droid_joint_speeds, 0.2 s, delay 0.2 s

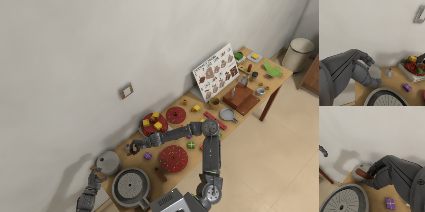R joints 116 52 -118 115 74 -27 92, 541 -82 1042, 0 69 -73, 100 -1 -1, 11, tips 12 25 104, 20 48 106, 5 49 105, -8 36 47, -18 35 42. L joints 60 57 -48 118 65 -54 76, 542 122 1065, 11 -72 -68, -99 -7 -8, 47, tips 13 -9 105, 20 -69 106, 5 -69 105, -8 -33 56, -18 -33 50. Torso joints 681. Base. Camera -59 49 2257, 49 -31 -81, -65 -75 -11

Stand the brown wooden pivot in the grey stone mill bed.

[-0.23, -0.21, 0.14, -0.09, -0.42, -0.04, 0.42, 1.00, 0.000, 0.000, 0.000, 0.000, 0.000, 0.000, 0.000, 0.000, 0.000, 0.000, 0.000, 0.000, 0.000, 0.000, 0.000, 0.07, -0.28, -0.09, -0.07, -0.16, -0.13, 0.15, 0.52, 0.000, -0.008, 0.000, -0.002, 0.005, 0.000, 0.000, 0.006, 0.000, 0.000, 0.000, 0.000, 0.000, 0.000, 0.000, -0.004, 0.000, 0.000, 0.00]
